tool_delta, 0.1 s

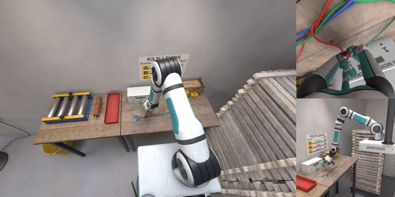R -2 922 584, -15 88 44, -29 -47 84, 43, tips 0 28 100, 13 -2 144, 18 24 147, -18 25 146, -13 -1 144. Base. Camera 974, 0 81 59, 100 0 0

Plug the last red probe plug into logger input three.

R500503510498491515500t500499499i487501492m500500500r500500500l513500492
